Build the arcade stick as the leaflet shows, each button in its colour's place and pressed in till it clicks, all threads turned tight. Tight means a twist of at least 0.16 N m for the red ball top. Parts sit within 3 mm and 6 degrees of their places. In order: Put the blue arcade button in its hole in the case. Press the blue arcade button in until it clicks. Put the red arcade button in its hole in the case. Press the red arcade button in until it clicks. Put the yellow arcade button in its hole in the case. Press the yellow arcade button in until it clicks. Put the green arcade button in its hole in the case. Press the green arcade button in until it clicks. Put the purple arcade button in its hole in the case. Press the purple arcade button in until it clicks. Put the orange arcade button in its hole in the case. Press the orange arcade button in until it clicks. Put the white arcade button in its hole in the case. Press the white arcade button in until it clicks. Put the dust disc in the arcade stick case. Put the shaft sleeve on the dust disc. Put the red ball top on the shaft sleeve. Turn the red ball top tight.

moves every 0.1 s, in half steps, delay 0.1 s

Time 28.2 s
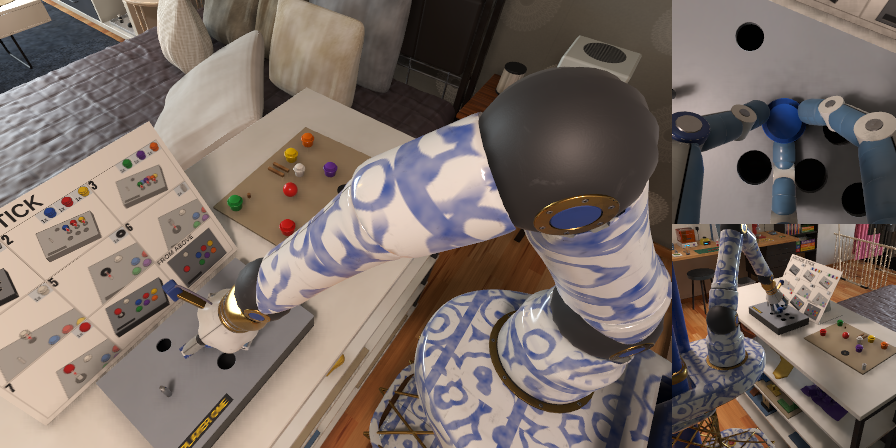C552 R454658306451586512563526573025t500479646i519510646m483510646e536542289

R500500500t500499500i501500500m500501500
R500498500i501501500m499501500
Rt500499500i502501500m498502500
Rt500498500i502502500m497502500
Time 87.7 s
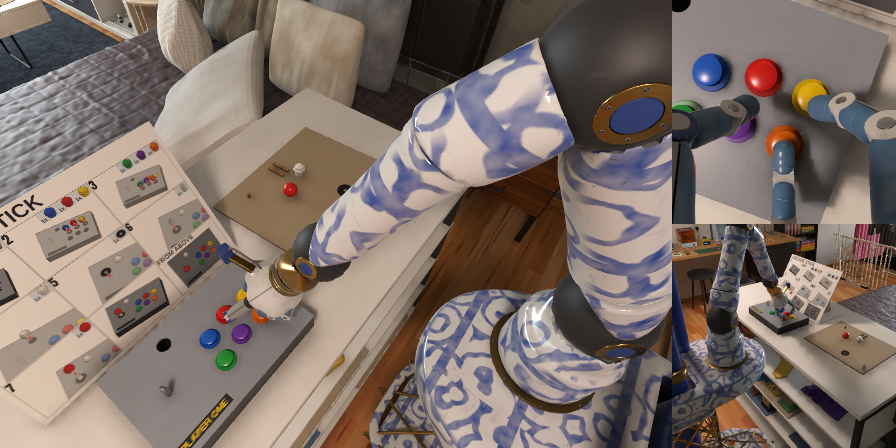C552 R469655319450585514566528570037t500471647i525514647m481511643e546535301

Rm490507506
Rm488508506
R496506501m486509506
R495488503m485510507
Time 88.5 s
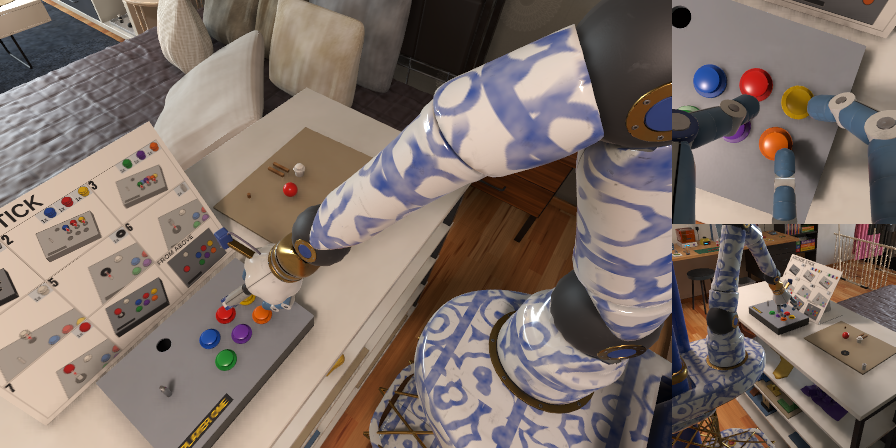C552 R470648324450585515568528568048t500471647i525514647m467520650e551533299

R519476597502518502500t500503500i498499500m510493497
R522492606501520504500t500504499i495497499m512492496
R522494606503520505500t500502500i499499500m506496498
R522496606504520503500
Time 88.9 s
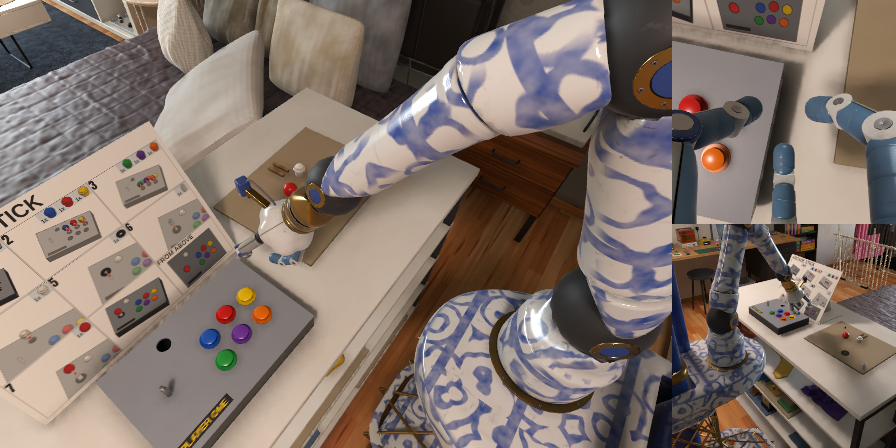C552 R474643344450584523575529559036t500474647i522513646m476514647e555531304

R520498605502520500500
R521500607500520500500e494512544
R522504606500520500500e492514545
R522508606500520498500e486516544
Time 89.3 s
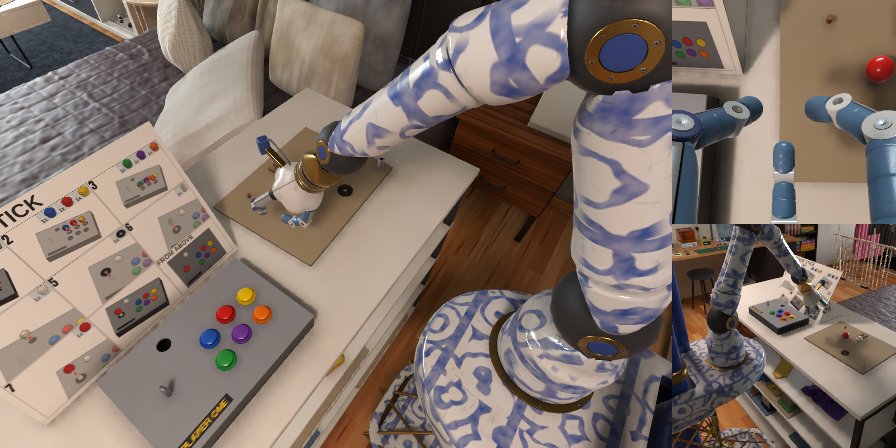C552 R478643367453583530583529548037t500473647i523513647m477513646e555533312

R520510603501520496500
R520512603499520496500
R520512603499520496500
R522516606499520496500
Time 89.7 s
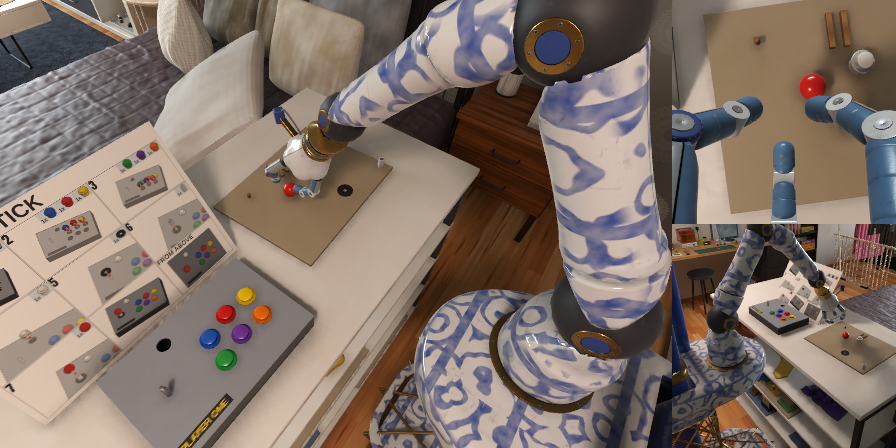C552 R483645389460585535590527535037t500473647i523513647m477513646e551537322

R518518603499520496500
R515526588498518498500
R508534569500512498500
R502536545500508498500
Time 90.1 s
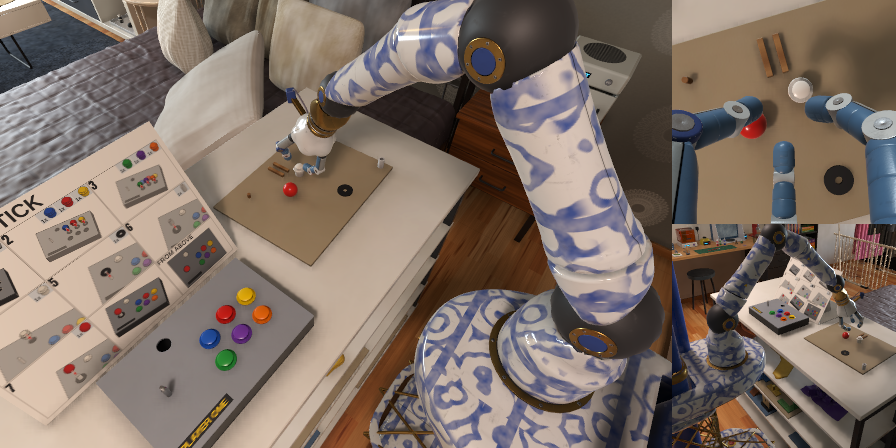C552 R487650409468587538594525522037t500473647i523513647m477513646e544545331

R498532522
R499520508
hold
hold
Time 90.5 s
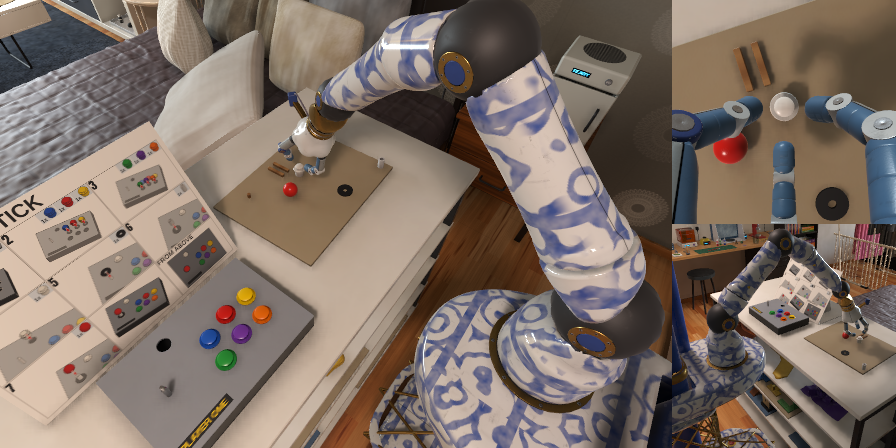C552 R487656414470587539595524520037t500473647i523513647m477513646e541550336

hold
hold
R498512502
R495526505
R492536509
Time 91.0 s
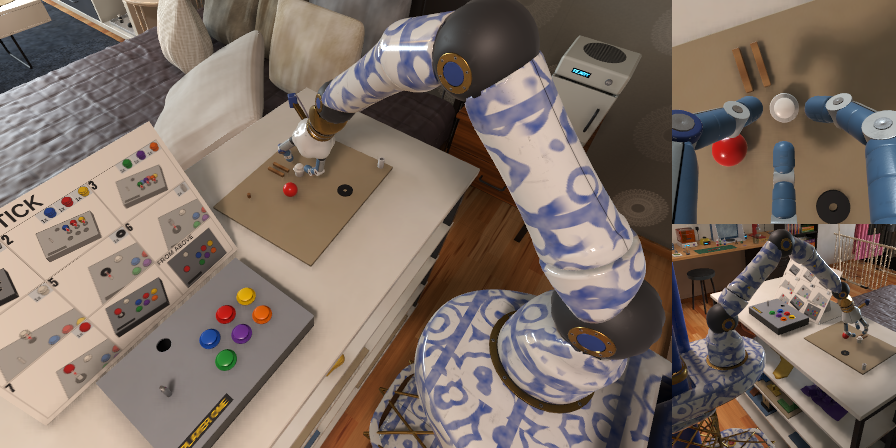C552 R486657414469587539595524520037t500473647i523513647m477513646e541551336

R494538509t500503500i498499500m502499500
R497534508t500504499i496498499m504498499
R497526506t500502500i498499500m501499500
R498514502
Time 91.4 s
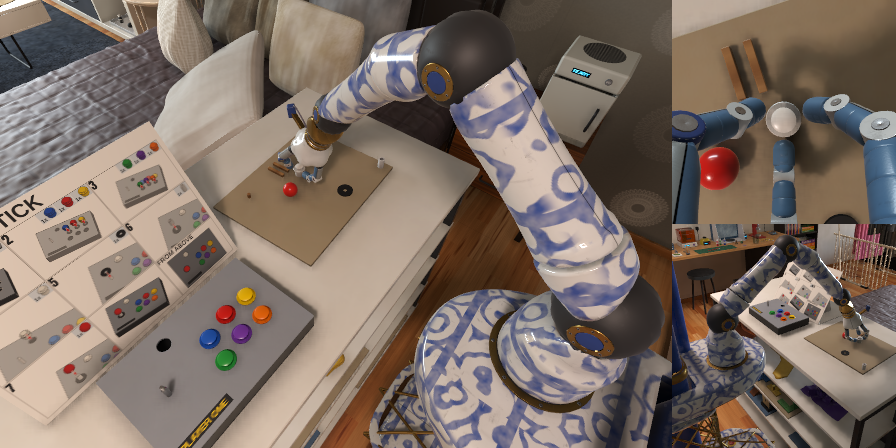C552 R485665416470587539595524520031t500476647i521512646m479512646e538556340

hold
R500500500
hold
Rt500503500i497499500m502499500
R500502500t500503499i497498499m503499499
R500504500t500506497i493496497m507496497
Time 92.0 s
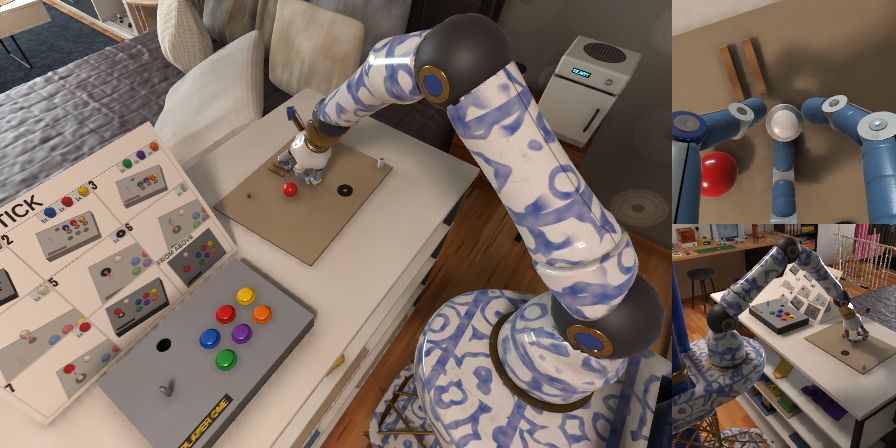C552 R485666416469587539595525520030t500478647i520511647m480511646e538557341

Rt500505500i497498500m503498500
Rt500501501i500500501m502499501
Rt500499500i499499500m500500501
Rt500503498i494497497m505497498
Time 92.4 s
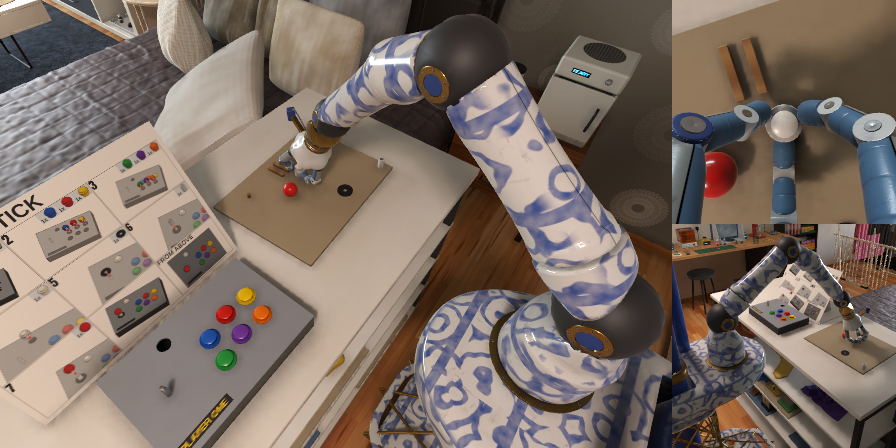C552 R485666416469587539595525520024t500480647i518510646m483510646e538557341

Rt500507496i490494494m508495495
Ri491495495
Rt500508497i491495496m509495496
Rt500506498i493497498m507496497
hold
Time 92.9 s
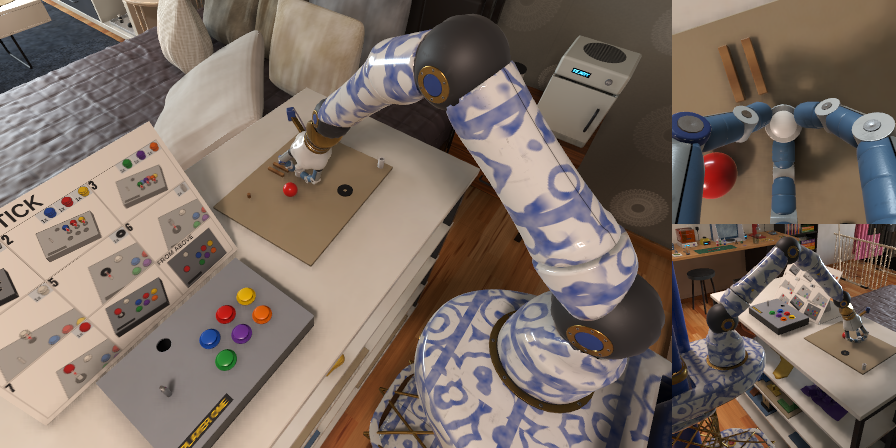C552 R485666416469587539595525520020t500481645i515508645m484509645e538557341

hold
R500480500
R500456498
R494432487502498500500t500504498i494498497
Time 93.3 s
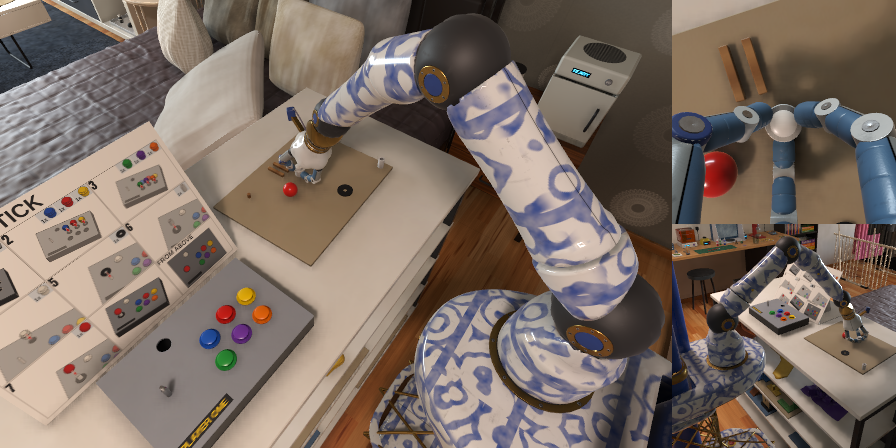C552 R485665416469587539595525520020t500482645i515508645m484509645e538557341

R485422469502494502500t500502499i497499499m504498498
R472438440502490502500
R464460418502486502500i496499499m504497498
R458476405502484502500t500503499i495498498m505497498
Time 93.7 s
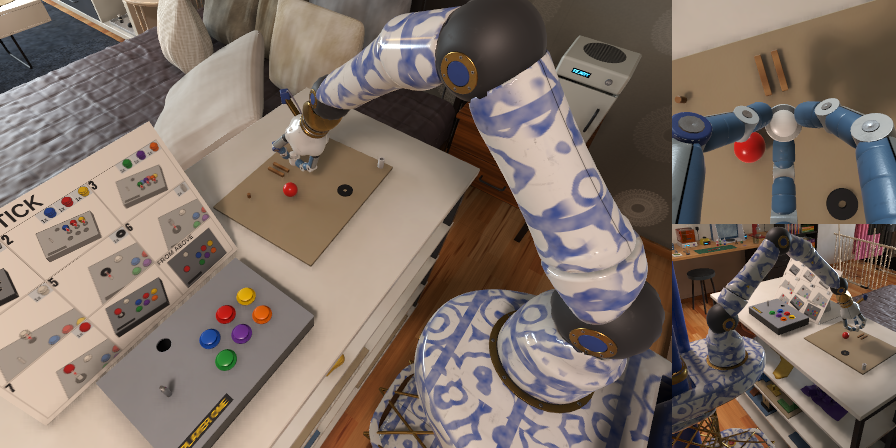C552 R482651409466586539594526524021t500482645i516509646m484509645e541548332

R459482401502482502500
R459484403501482504500i496499498
R457484403501482504500t500502500i497500499m503498499
R457482403502482502500
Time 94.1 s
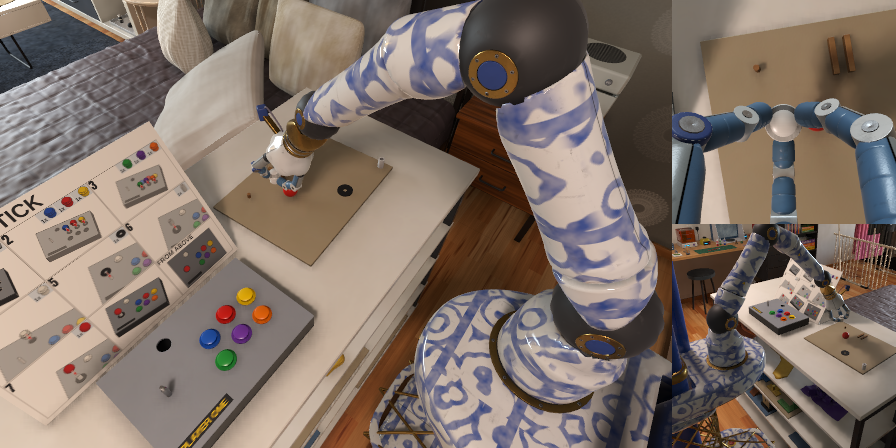C552 R473647389460584536589527536020t500482646i515509646m483509646e542542322

R457484403502482502500
R459488403500484502500i498499499m504498498
R459488403500484502500
R457492403500482500500
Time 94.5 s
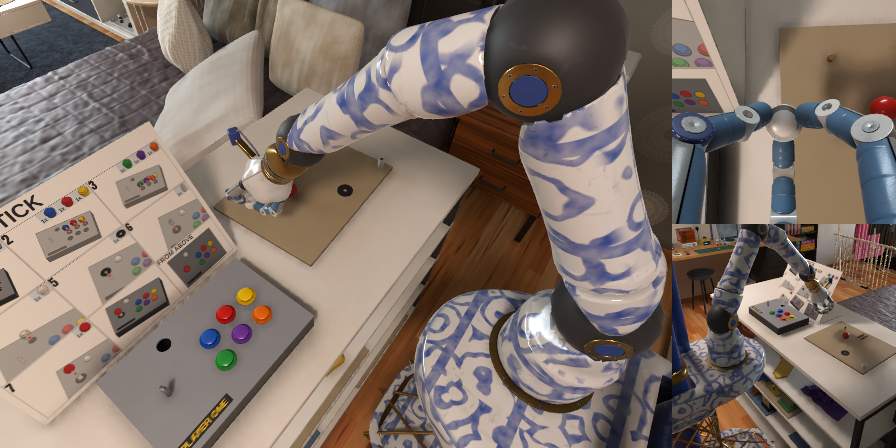C552 R463643368454583531583529547021t500482646i515509646m483509646e542539311

R457496403500482500500
R457500403500482498500
R457500403500484498500e489506459
R457502403498484498500e486508463
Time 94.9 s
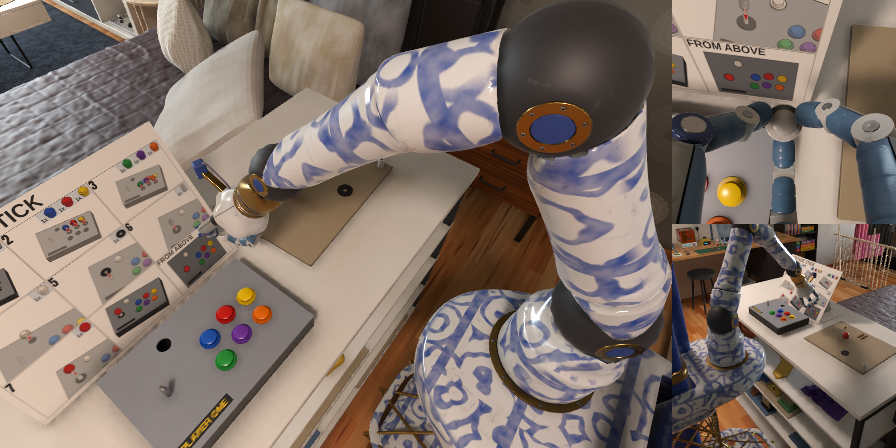C552 R454642347450583526577528558021t500482646i516509646m483509646e541538301

R457504403498484498500e485510461
R455506400499482496500
R457506403499482496500
R457506403498482498500
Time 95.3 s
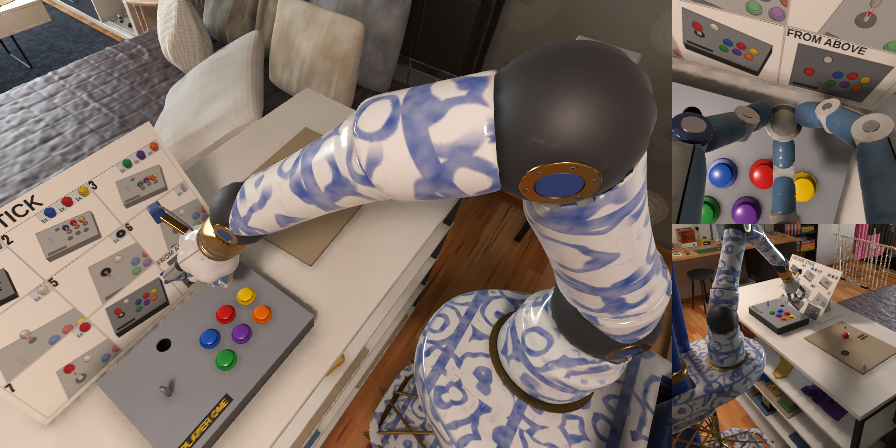C552 R445643326450584519570527566021t500482646i516509646m483509646e537541293

R460508407498484498500
R469526425500488498500
R477544447500490500500
R487548473
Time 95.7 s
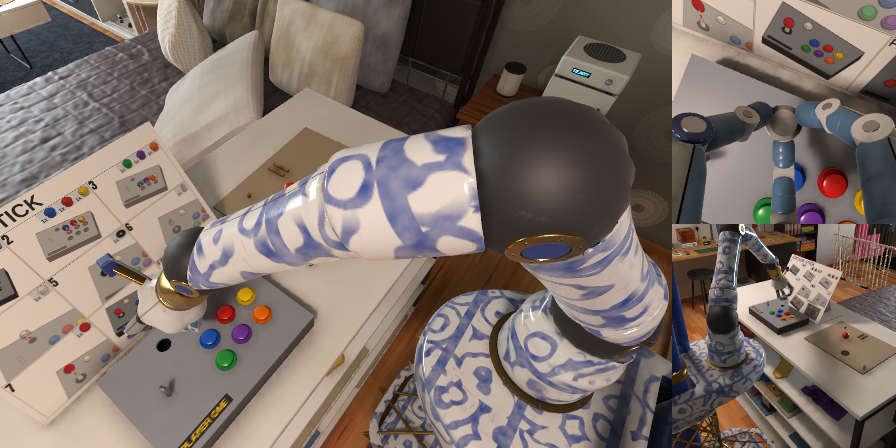C552 R437646307450586514563525574021t500482646i516509646m483509646e533545285

R495538493
R500522498t500502499
R502508500
hold
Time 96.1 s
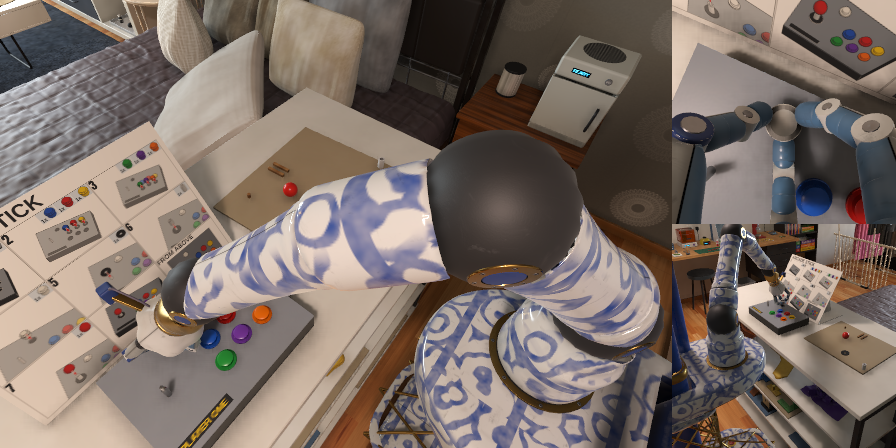C552 R435654303450585512561525575021t500482646i516509646m483509646e528549284

Ri497500499
R500500500
R502506502499500506500
R504512503498500512500
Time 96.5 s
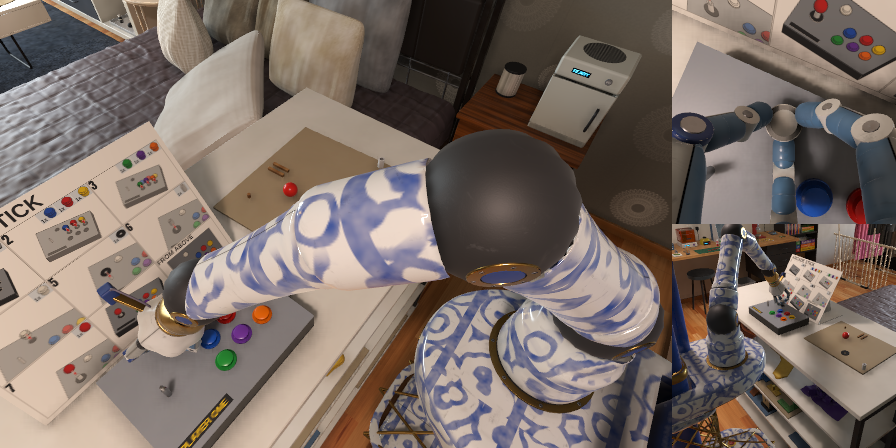C552 R435655304449585512561526575021t500482646i516509646m483509646e528549284

R504514503i498499499
R502512500499500504500
R500510500
R500510500
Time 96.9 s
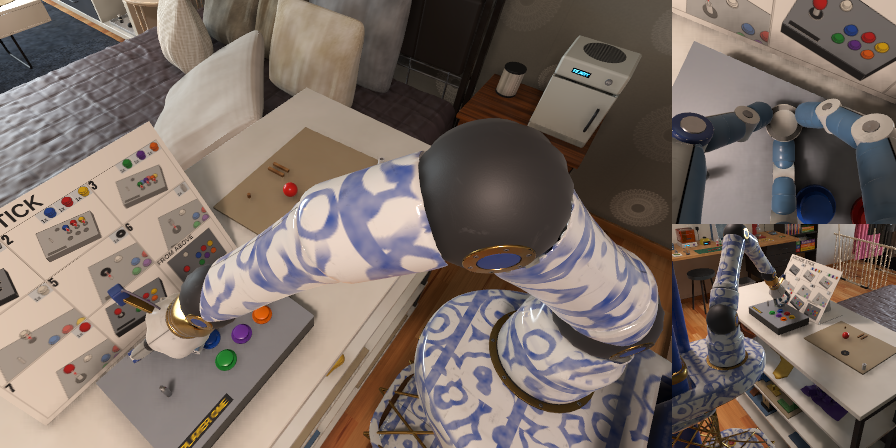C552 R435657304445583511560529575021t500482646i516509646m483509646e528549287

hold
Ri497500499m503499499
hold
Rt500504498i495499498m504498498
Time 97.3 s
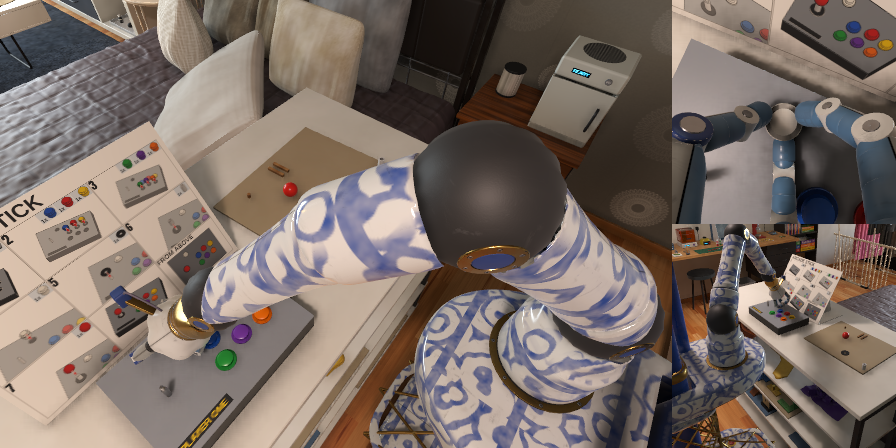C552 R435658304445582511559530575021t500481646i516509646m484509645e527550287

Rt500503499i496499499m503498499
Rt500501500i499500500m501499500
R500500500t500499500i501500500m499500500
Rt500498500i501501500m499501500
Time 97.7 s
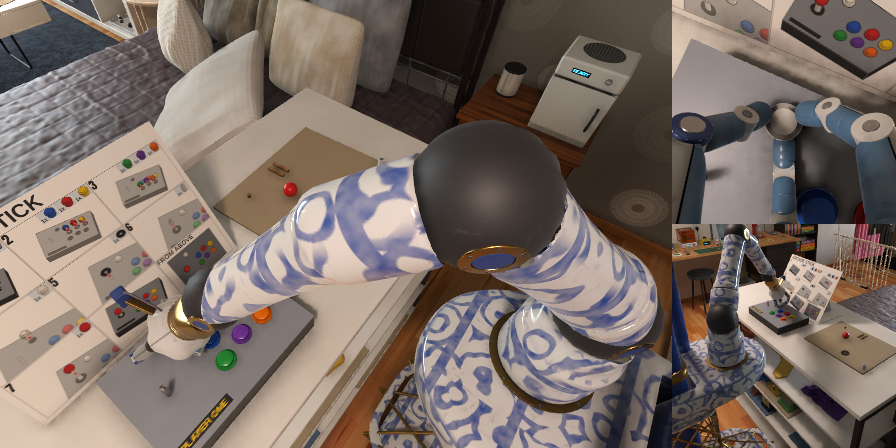C552 R435658304445583511559530575021t500481646i517509646m484509645e528550287

R500498500t500498500i502502500m498501500
Rt500497500i502502500m497502500
Rt500496500i504502500m495503501
R500498500
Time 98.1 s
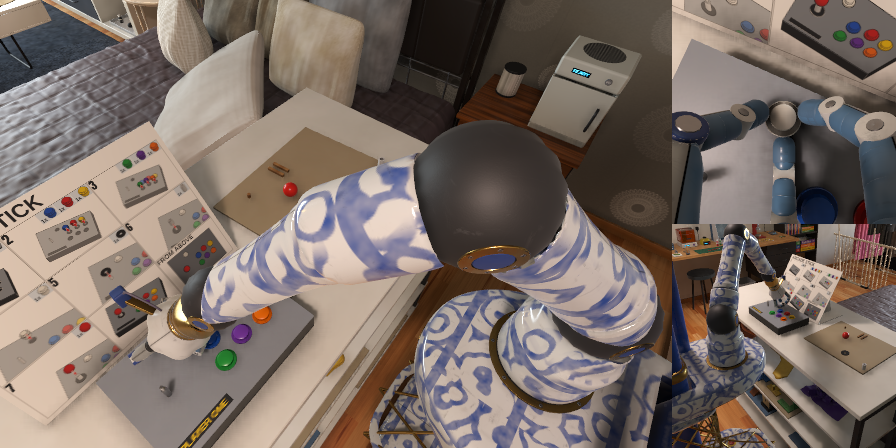C552 R435658304445583511559530575025t500479646i518510646m483510645e528549287

R500496500m496502501
R504490499m496502501
R504480499m496502501
R494464501t500499500i501501500m499501500
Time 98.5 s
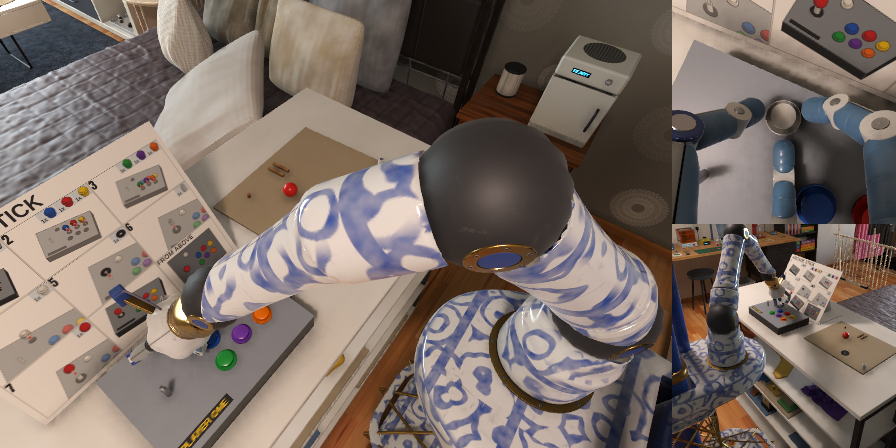C552 R436656304445583511559530575032t500475646i521511646m479512645e528549287

R479456504m500500501
R470476507t500498500i501501500m500500501
R470502507i501501501
R481520505m499501500
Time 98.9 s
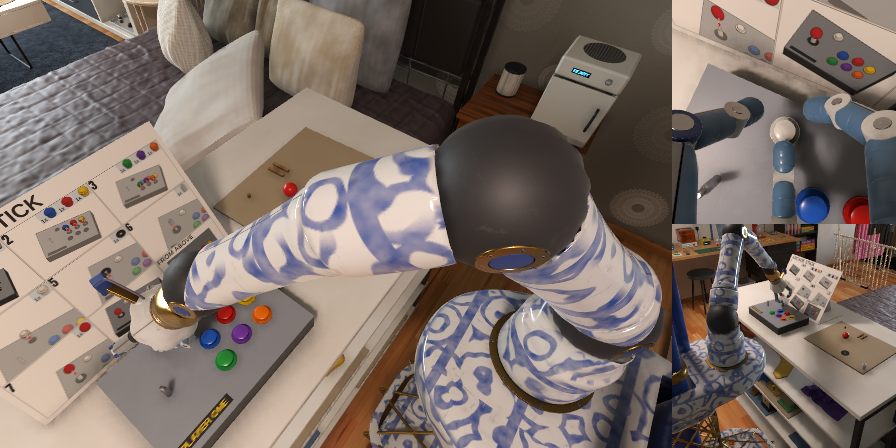C552 R431651305445583511559529575035t500474646i522512646m478513646e529548286

R493524503
R502524500
R504522501
R502520500m496502502
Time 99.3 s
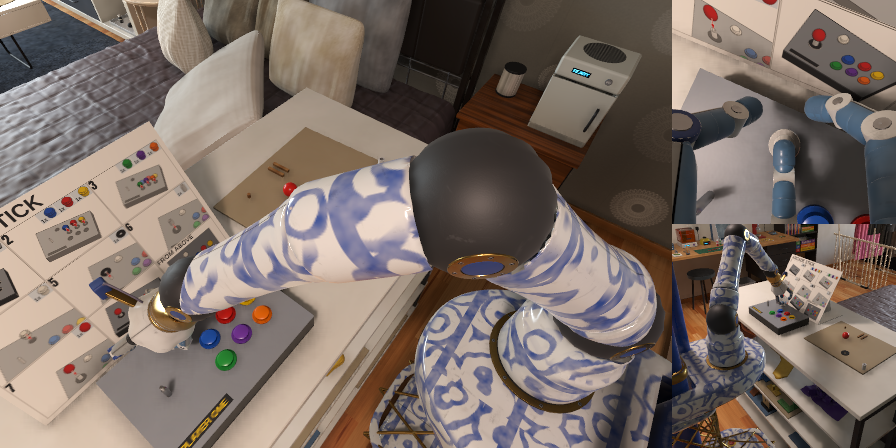C552 R430655305445583511559530575033t500473646i523513647m482511644e526551287

R498514500m493504504
Rm491506505
Rm489507506
R496506501m487507506
R496492501m486508507
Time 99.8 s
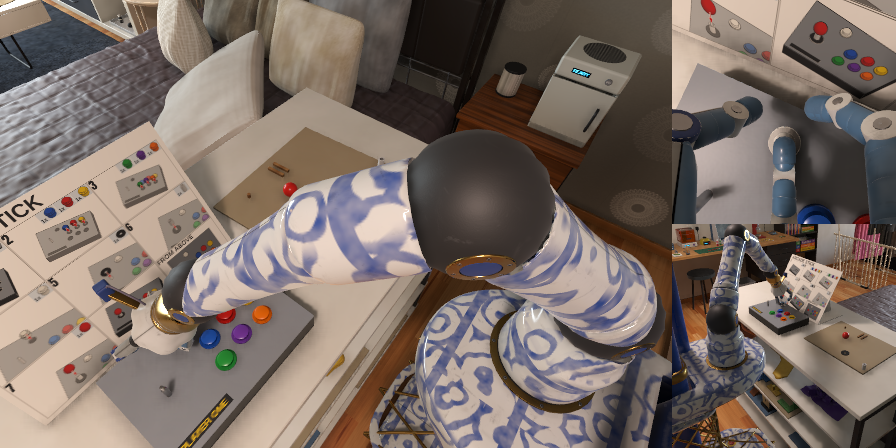C552 R431655305445583511560529575031t500473646i523513647m484509643e526551287

R498472502m485508506
R502448502m486508505
R508430501m494503501
R511434504m504498498
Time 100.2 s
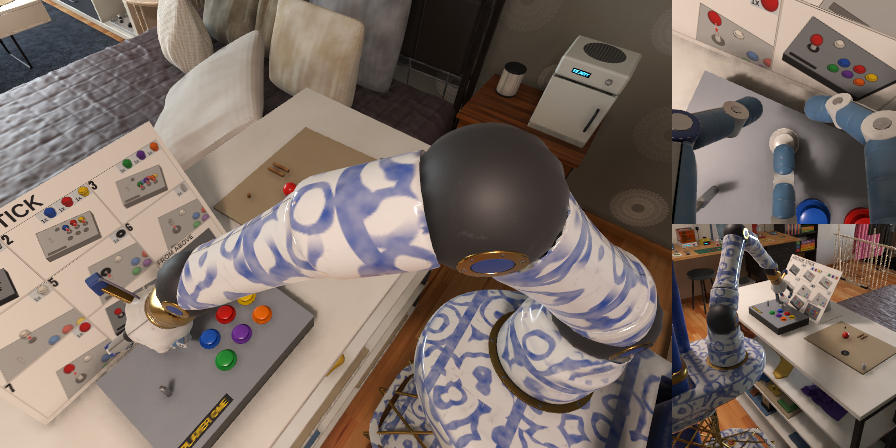C552 R430650305445583511559530575042t500473646i523513647m471517649e529549286

R511448504m508496497
R508470503
Rm504498499
hold
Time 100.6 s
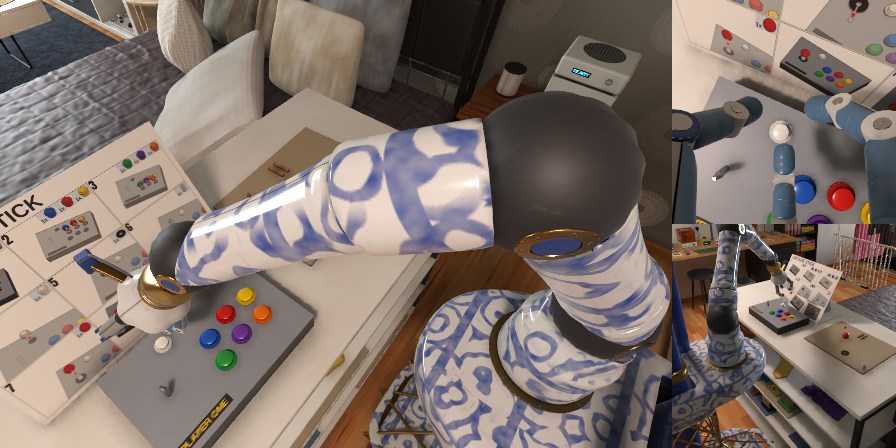C552 R432639306445582511559530575038t500473646i523513647m475515647e535543286

hold
Ri500501500
Rt500492503i507504502m493504502
Rt500478505i522513505m478513505
Rt500455502i538522502m462521502
Rt500455498i537522498m463521498
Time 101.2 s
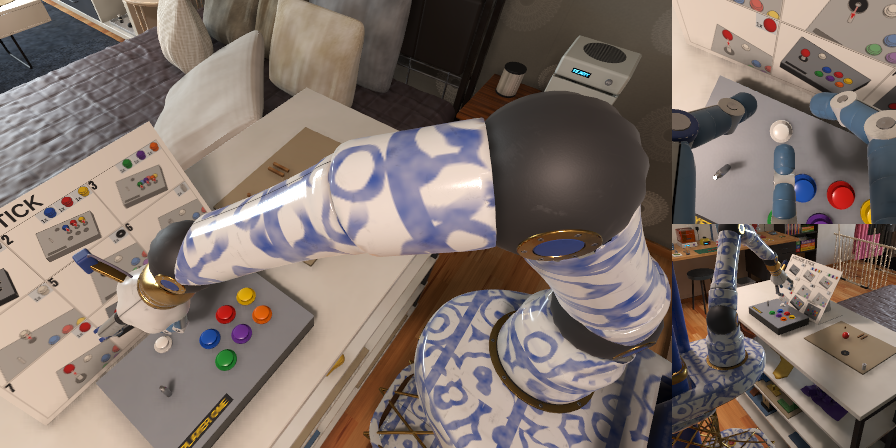C552 R432639306445583511559530575046t500469648i527515648m473516648e535543286

Rt500471496i528516495m472516495
Rt500486496
Rt500494498
Ri502501499m498501499
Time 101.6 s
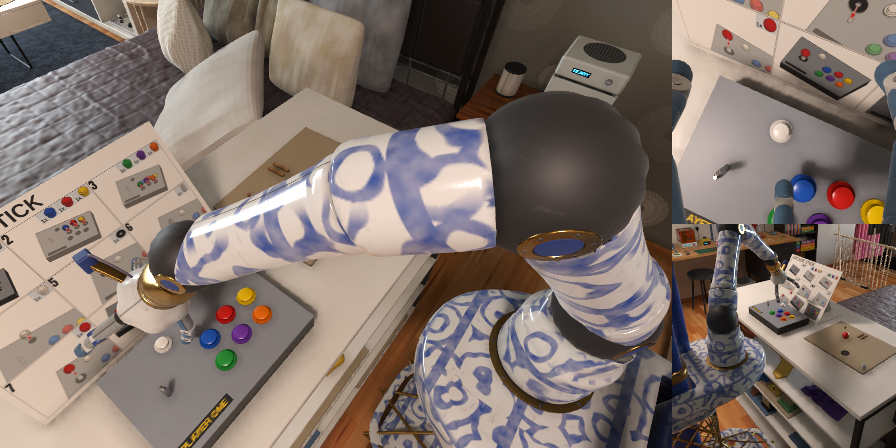C552 R432639306445583511559530575140t500422648i567539648m433539648e535543285

hold
R505498507t500510500i496498500m504498500
R516496521500502498500t500513500i491495500m509495500
R533494541500506498500t500512500i490495500m509495500
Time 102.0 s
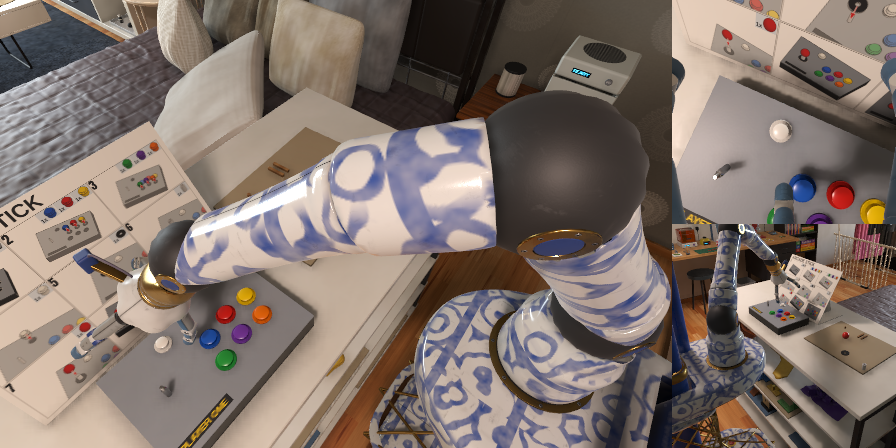C552 R432639306445583511559530575142t500417647i571541647m429541647e535543286

R552492560498508498500t500508499i491495499m509495499
R561492576496508497500t500506500i491495499m509495499
R566494583497510495500t500505500i491495500m509495500
R568496583499510496500t500505500i490494500m510494500
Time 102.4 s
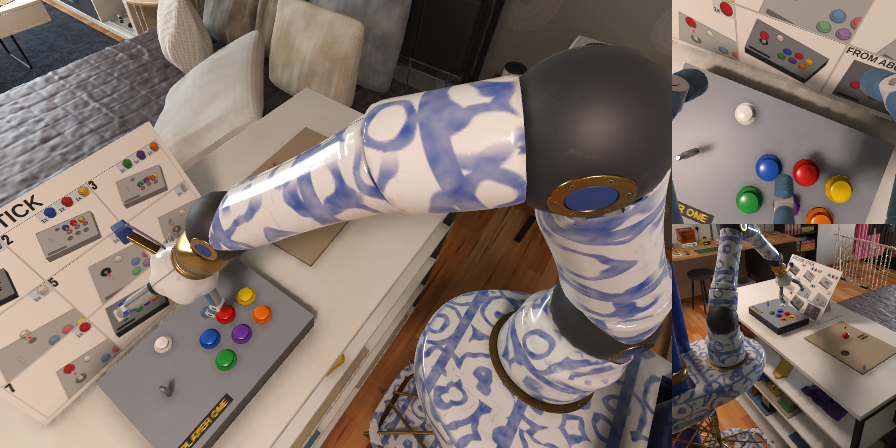C552 R441637316446583513563529572119t500433647i558534647m441534647e541539292

R570494584499510496500t500506500i490494500m510494500
R570494586497510495500t500507500i490494500m510494500
R568496585497510493500t500508500i490494500m510494500
R568498585497510493500t500508500i490494496m510494496
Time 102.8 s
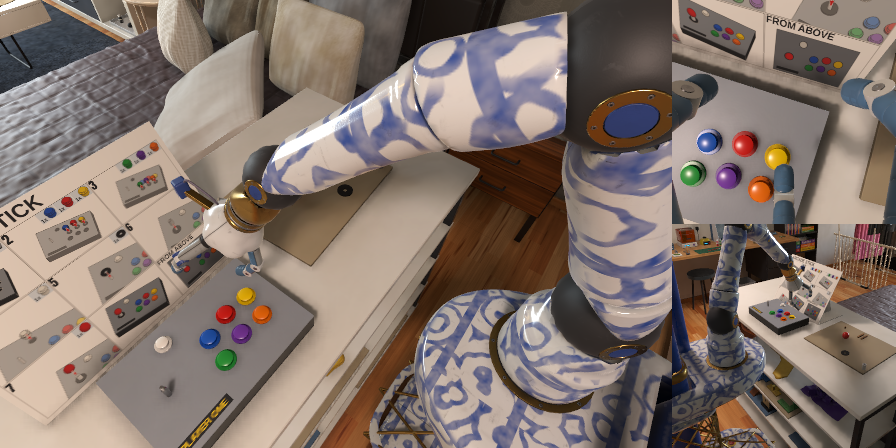C552 R457636336450585516569529566093t500441647i545526647m454526647e549534301

R568502583496510491500t500508500i490494492m510494492
R570506586494510489500t500508500i490494488m511494488e520498538
R568512585493510484500t500510497i496498494m504498494e509502538
R566518585493510482500t500512492i497498494m504498494
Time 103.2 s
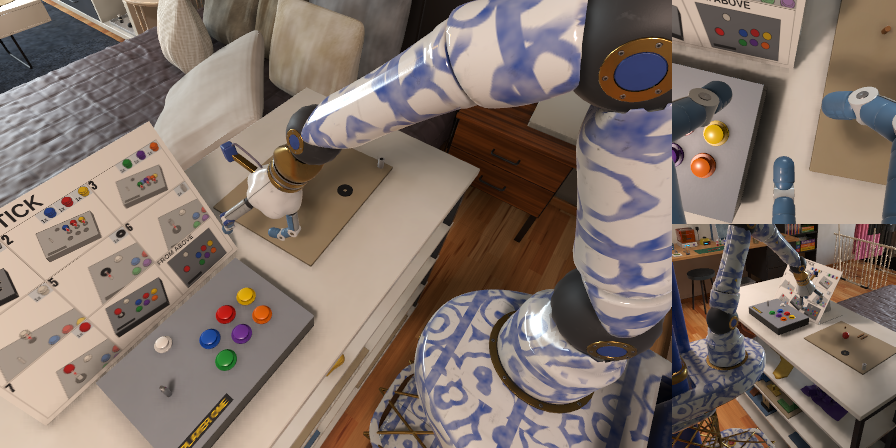C552 R470636351455588516574527561069t500450647i533519641m466519641e554532308

R564524583491510480500t500512489i497498496
R566528585490510478500t500510491i499499499m501499499
R566528583490508478500t500505500i496497498m504497498
R564530583490508478500t500498501i499500499m501499499
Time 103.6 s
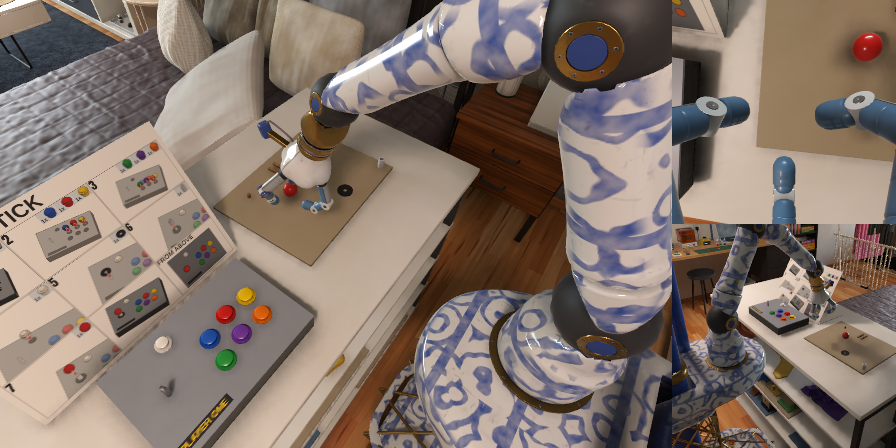C552 R486642372469594513582520553049t500466636i528516633m472516634e552535317

R564530583488510477500t500501497
R564532583488510476500t500501497i499500499m501499499
R564532583490508476500t500500498i501500500m499501500
R557534575492508478500t500501498
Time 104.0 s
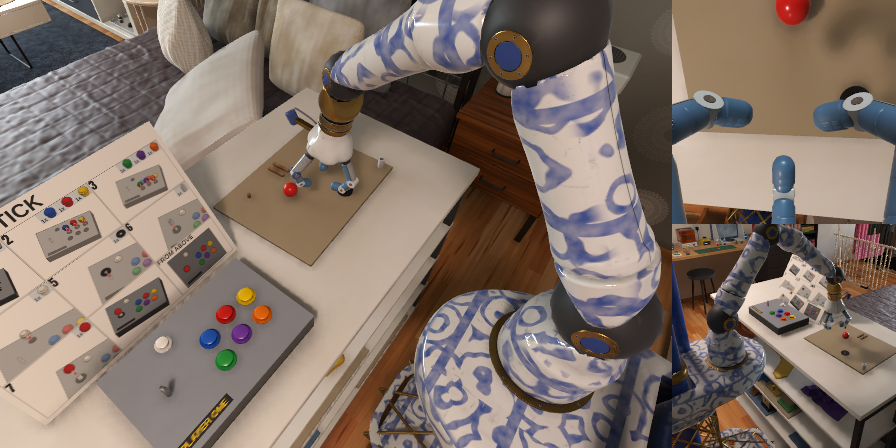C552 R500648389486599506588510546046t500468634i526516632m473515633e546542328

R549540564493508482500t500501498
R537546545494506487500
R520544526
R508534510
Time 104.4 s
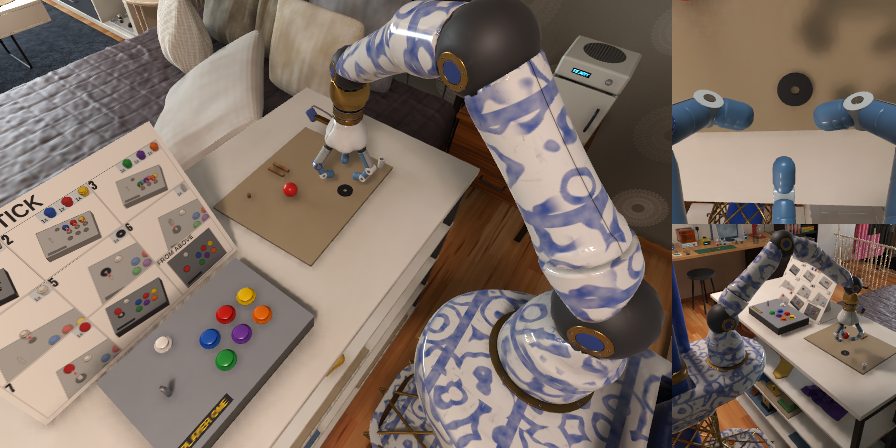C552 R511657402499600500591501542047t500468633i527515632m473516633e541552339

R502516502
R500504500
hold
hold
R500516500
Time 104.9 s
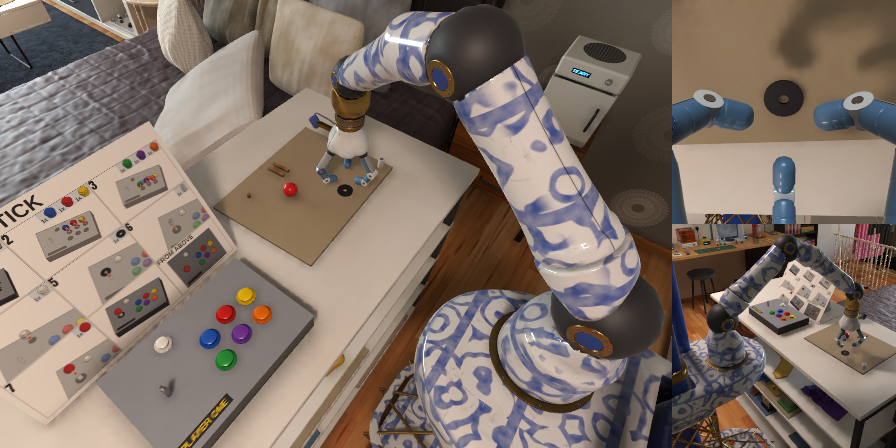C552 R512661404500600500591500541047t500468633i527515632m473516633e540555341

R500534500
R500546500
R500544500
R500534500
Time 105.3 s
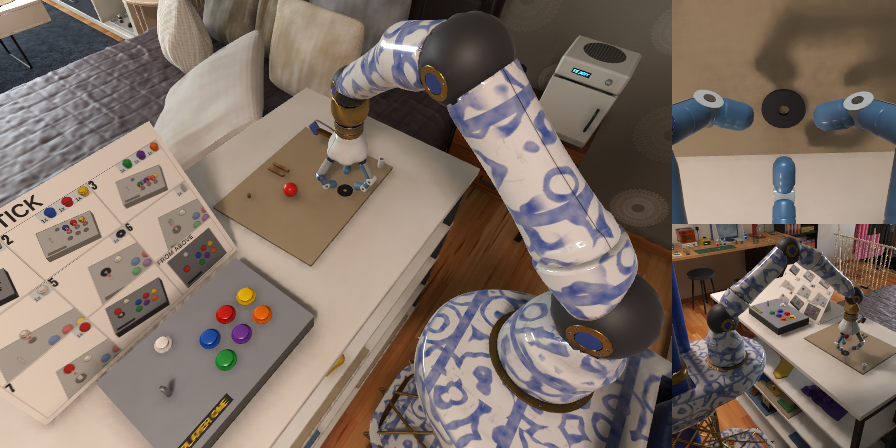C552 R512667404500600500591500541047t500468633i527515632m473516633e539558343

R500524500
R502516500
R502512500
hold
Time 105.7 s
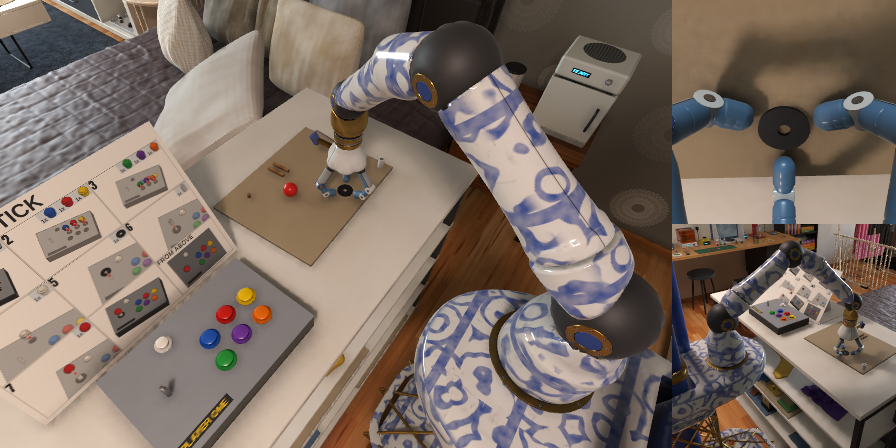C552 R512673404500600500591500541047t500468633i527515632m473516633e538561345

R500506498i500501501
Rt500500501
hold
Rt500502501i498500501m502499501
R500504500t500507501i493496501m507496501
R500502500t500510500i490494500m510494500
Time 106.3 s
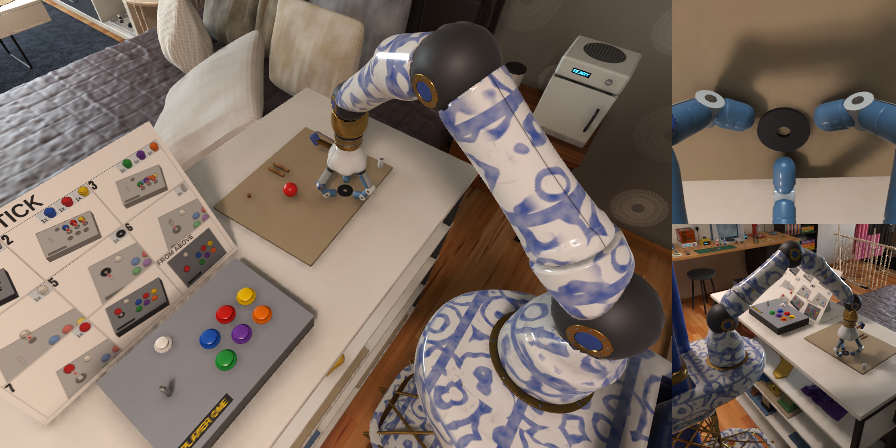C552 R512673404500600500591500541045t500470633i526515632m473516632e538561345

Rt500512500i490494500m510494500
Rt500501499i499499499m501499499
R502502498t500502498i497498497m503498497
R502502500t500502497
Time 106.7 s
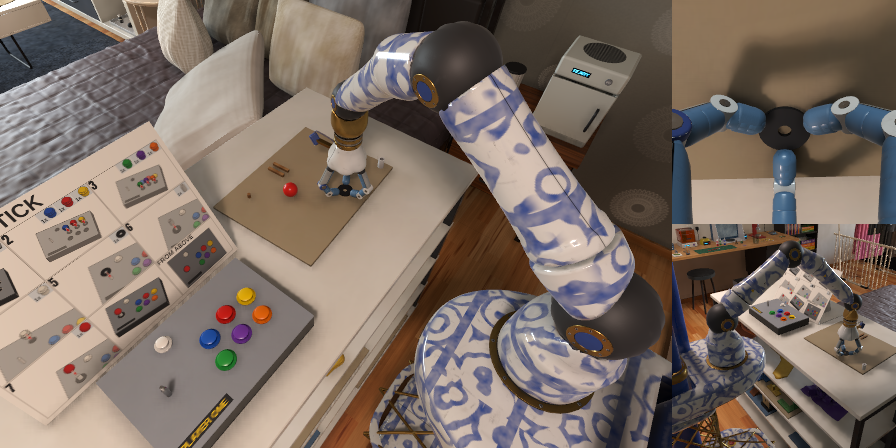C552 R512673404500600500591500541031t500477633i520512633m479512633e538560345

Rt500504498i496498498m504497498
Rm503498499
hold
hold
R500492500
